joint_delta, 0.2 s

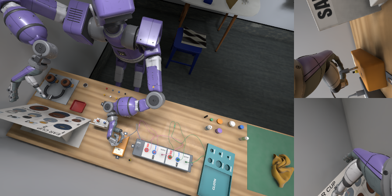R joints 4 133 32 135 -129 70 -13, 529 -230 388, 73 27 -63, 44 -89 12, 96, tips 15 -12 123, 21 106 124, 4 106 125, -13 107 122. L joints 91 26 -104 97 -13 -102 39, 583 179 99, 40 87 -28, -92 37 -14, 2, tips 19 -34 106, 20 -57 108, 6 -45 63, -10 -43 55. Torso joints 431. Base. Camera 615 303 961, -38 -6 -92, -27 96 5

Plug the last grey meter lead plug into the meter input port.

R499501501498500499500500 L494497498490498506505498t501490495i501510495m500500500r500500500
